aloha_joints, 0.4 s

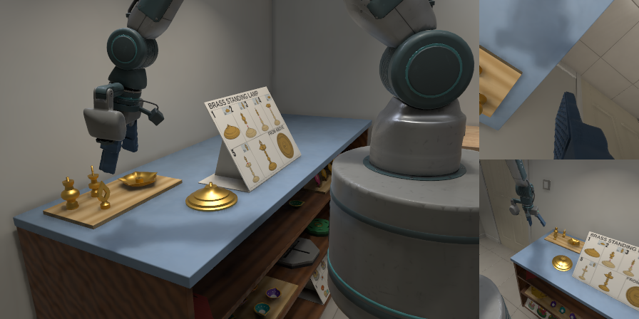R joints -32 33 108 2 19 -2, 541 323 196, 27 18 -94, -54 84 0, 90. Torso joints 259. Base. Camera -176 711 439, 64 -71 -30, -75 -66 -3
[-0.560, 0.582, 1.893, 0.029, 0.329, -0.042, 1.00, 0.259, 0.000, 0.000, 0.000]

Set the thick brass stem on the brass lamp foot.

[-0.460, 0.751, 1.840, -0.019, -0.126, 0.009, 1.00, 0.259, 0.000, 0.000, 0.000]
